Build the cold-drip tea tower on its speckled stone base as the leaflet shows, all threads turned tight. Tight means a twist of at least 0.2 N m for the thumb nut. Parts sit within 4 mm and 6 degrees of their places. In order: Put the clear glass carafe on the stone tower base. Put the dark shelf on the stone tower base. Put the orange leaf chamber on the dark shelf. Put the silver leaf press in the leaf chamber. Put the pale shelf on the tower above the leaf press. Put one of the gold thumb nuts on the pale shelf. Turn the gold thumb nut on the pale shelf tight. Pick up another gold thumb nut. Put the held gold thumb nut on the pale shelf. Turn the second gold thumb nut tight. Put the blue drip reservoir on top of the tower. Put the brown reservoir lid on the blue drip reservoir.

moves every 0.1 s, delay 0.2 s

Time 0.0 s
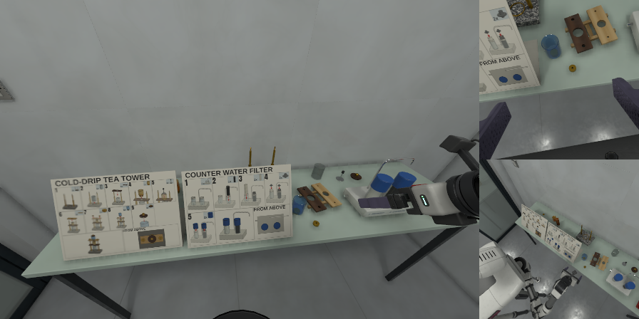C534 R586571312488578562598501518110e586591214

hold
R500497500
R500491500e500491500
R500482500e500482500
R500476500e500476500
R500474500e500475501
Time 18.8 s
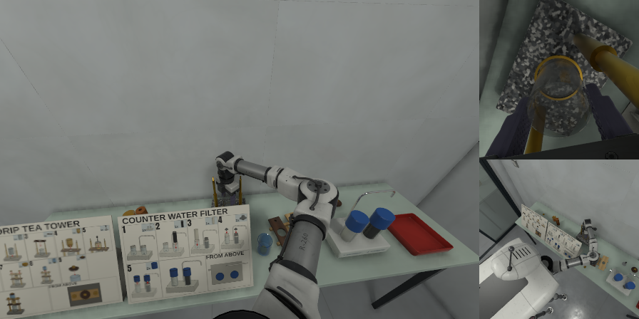C534 R488650382500600500569500428057e551579320

R500501500500500500510
R500501500500500500509
hold
R500500500
hold
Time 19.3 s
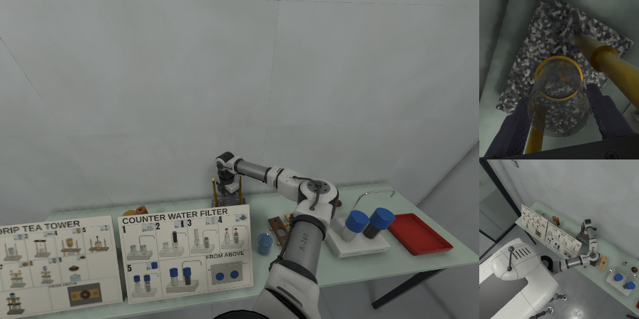C534 R488650382500600500569500428067e551579320

hold
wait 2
R500487500
R500472499
R503459497
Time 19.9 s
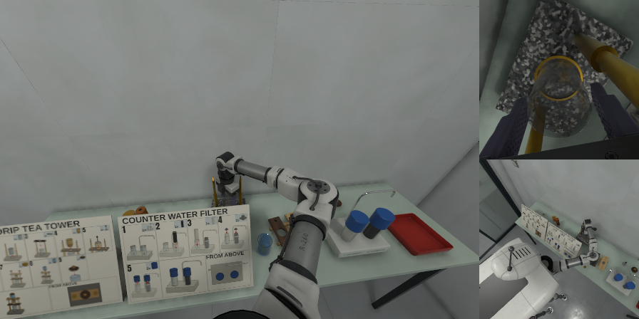C534 R488650382500600500569500428066e552578319

R506453493500500500506
R510451487502496499500
R516455481505490498500
R523467473509483496500
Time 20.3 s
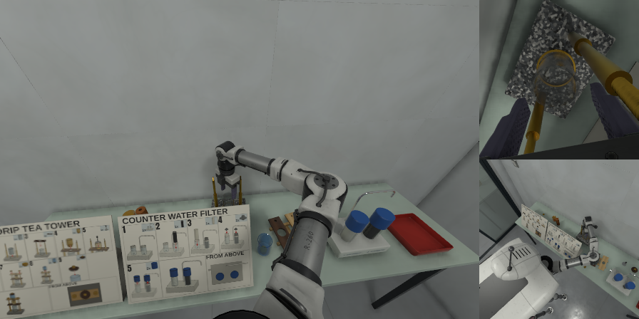C534 R489632380500600501570501428067e555568316

R529480467512477495500e539487460
R533491465513475495500
R537498466511476496500
R541501470507475497500
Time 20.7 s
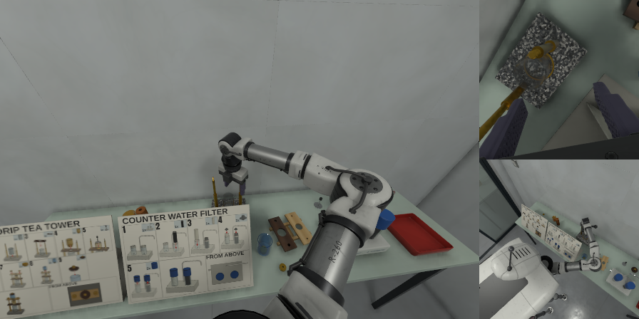C534 R500620367504599516587505450072e571562299

R545501475502475497500
R549502483494475497500
R551504488488476497500
R551508493486476497500
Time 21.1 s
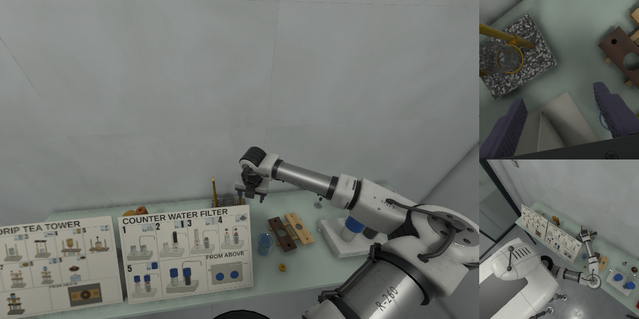C534 R518620355501597525599503485072e584564277

R549515497486476498500e505514492
R542528498488480498500e503517498
R533540499491485498500e502519501
R522547500496491498500
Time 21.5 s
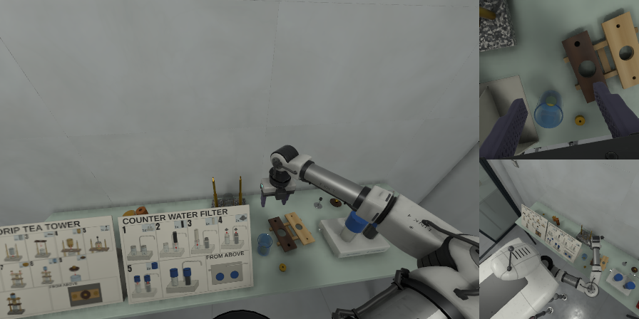C534 R539625353498600506598500520072e587569272

R513550500499497499500
R506549500
R502545500
R500534500
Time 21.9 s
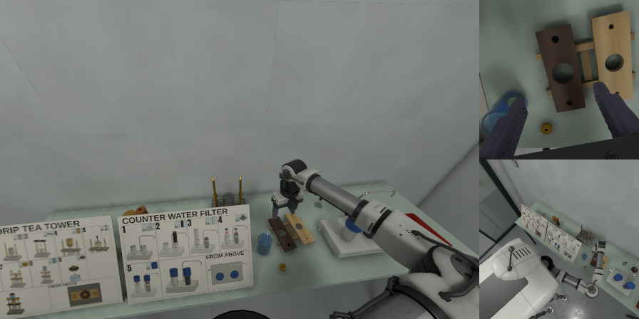C534 R548645352500600500595500530072e588579272

R500522500
R500511500
hold
hold
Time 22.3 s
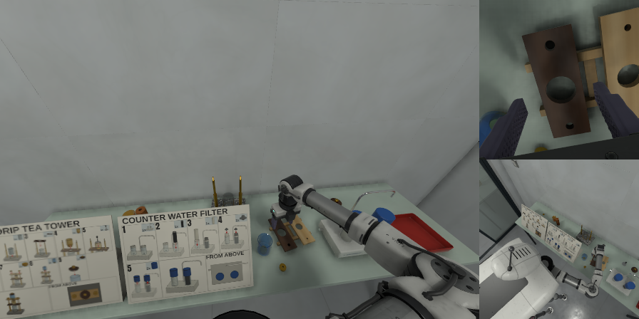C534 R548658353500600500595500530072e587584273

hold
hold
R500508500
R500517500
R499522501
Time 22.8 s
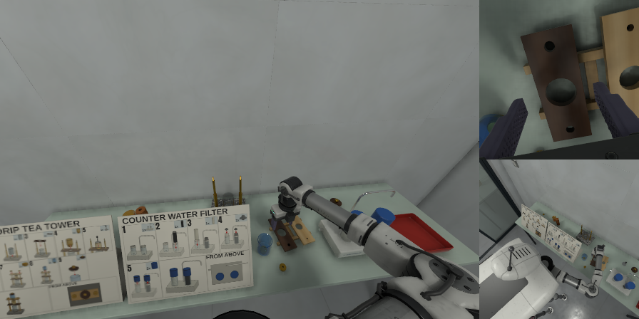C534 R548659353500600500595500530072e587584273

R499521501
R500517501
R501512500
R500506500
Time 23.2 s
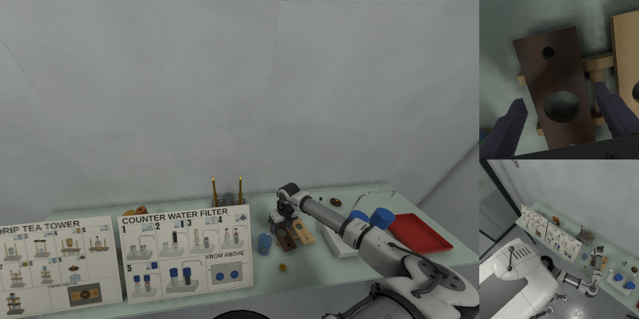C534 R548668353500600500595500530072e587589274

R500502500
hold
R500500500500500500460
R500500500500500500460
R500500500500500500460
hold
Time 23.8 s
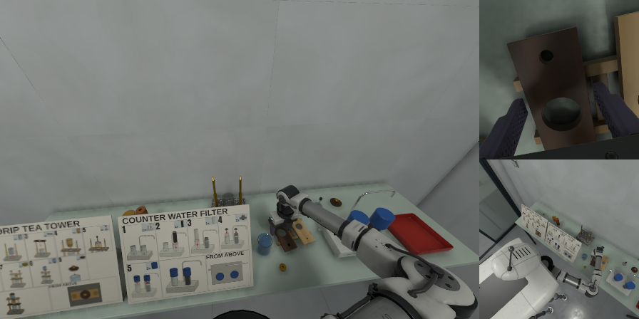C534 R548670353500600500595500530072e586590274

R500500500500500500460
R500500500500500500490
R500500500500500500490
R500500500500500500490
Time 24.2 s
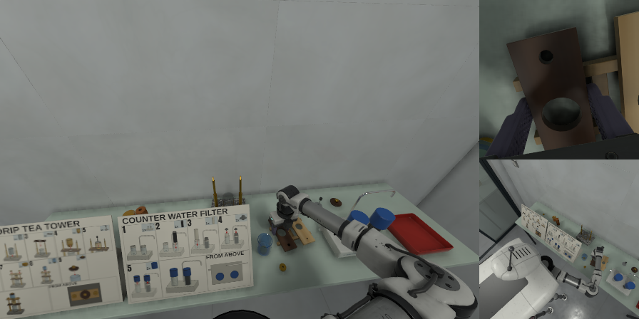C534 R548670353500600500595500530057e586590274

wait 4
R500486500
R500471500e502488497
R500457500
R500450501
R498446503
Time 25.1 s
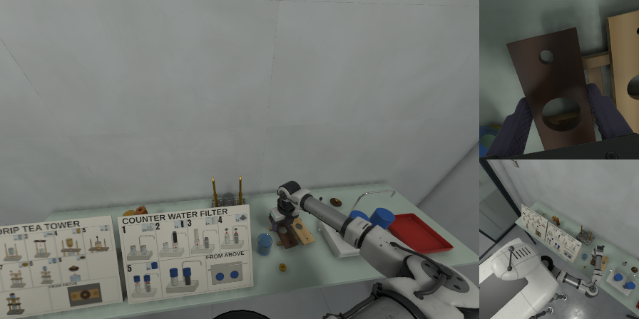C534 R548659353500600500595500530057e587585273

R496447505
R492449509499504500500
R489452512500509500500
R486460515500516500500
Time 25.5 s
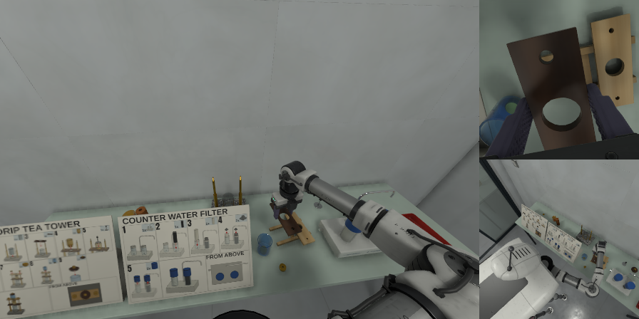C534 R546636355500600500596500528057e586573275

R484468517500523500500
R481474521500527500500
R478479523500528500500
R476482523500527500500
